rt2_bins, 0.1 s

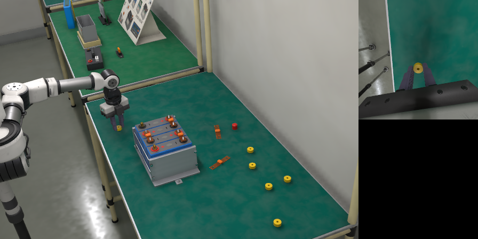R 486 531 50, 0 -1 -100, 80 59 -1, 24. Base. Camera 771 -1079 1160, -1 82 -57, 100 -4 -8

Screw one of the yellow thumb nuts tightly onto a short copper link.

0 134 119 143 128 128 115 255 128 128 128
